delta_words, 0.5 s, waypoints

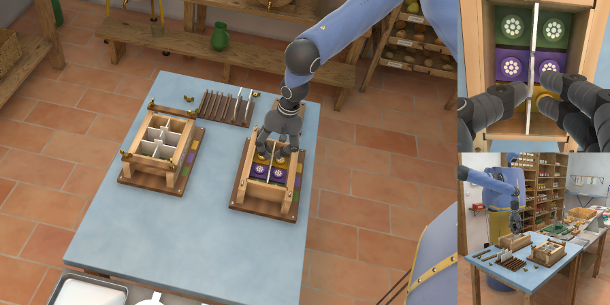R 227 996 886, -5 100 1, -98 -5 19, 10, tips 0 -17 176, 15 15 178, -15 15 178. Base. Camera 1108, 7 75 66, 100 -9 0

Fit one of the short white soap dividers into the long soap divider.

R left 54 up 12 away 167 tipright 2 close 1t500500500i500500500m500500500
